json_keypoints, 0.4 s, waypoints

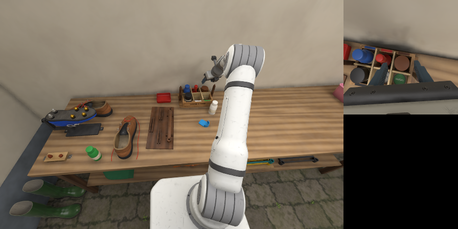R 784 -179 167, 48 13 -87, 25 -97 0, 61. Base. Head -5 50. Camera 1 144 761, 64 -6 -77, -9 -100 0
{"arm": {"points": [725.9, -193.7, 270.8, 773.5, -139.6, 166.7, 793.7, -217.8, 166.6]}, "base": [0.0, 0.0, 0.000], "head": [-0.086, 0.874]}

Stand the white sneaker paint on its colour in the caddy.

{"arm": {"points": [560.3, -216.3, 287.0, 619.5, -166.1, 187.0, 632.1, -245.8, 187.0]}, "base": [0.2, 0.0, 0.000]}
